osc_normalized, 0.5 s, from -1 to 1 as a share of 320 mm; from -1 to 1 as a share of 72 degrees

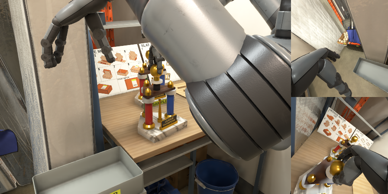R 491 41 269, 1 0 -100, 89 -45 1, 47, tips 14 14 123, 26 78 125, 6 78 124, -14 42 57. L 291 441 408, 0 -1 -100, -64 -77 1, 96, tips 17 13 122, 29 -106 123, 6 -107 125, -18 -107 121. Base. Camera -162 645 509, 71 -59 -38, -65 -76 -3

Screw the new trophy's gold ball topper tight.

[0.002, 0.000, -0.001, -0.001, 0.002, -0.323, 0.34, 0.000, 0.000, 0.000, 0.000, 0.000, 0.000, 0.000, 0.000, 0.000, 0.000, 0.000, 0.000, 0.000, 0.000, 0.000, 0.000, 0.000, 0.000, -1.00, 0.000, 0.000, 0.000, 0.000, 0.000, 0.000, 0.000, 0.000, 0.000, 0.000, 0.000, 0.000, 0.000, 0.000, 0.000]
